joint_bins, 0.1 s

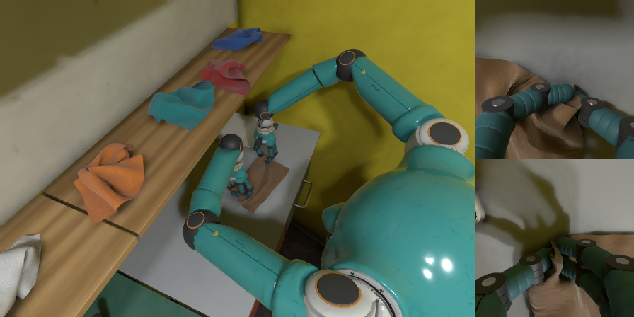R joints 111 53 -116 84 112 -57 -144, 544 -213 838, -1 1 -100, -99 -11 1, 1, tips 0 -9 147, 12 10 147, -12 10 148. L joints 89 24 -66 73 -105 90 72, 517 -14 839, 0 0 -100, 99 12 0, 14, tips 0 20 145, 12 8 136, -12 -31 146. Torso joints 453. Base. Camera 50 418 1659, 50 -49 -71, -75 -66 -7

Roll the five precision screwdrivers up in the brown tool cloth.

129 129 128 130 128 128 129 0 128 128 128 128 128 128 128 128 128 128 129 128 130 128 129 129 1 128 128 128 128 129 127 128 128 128 128 128 128 128
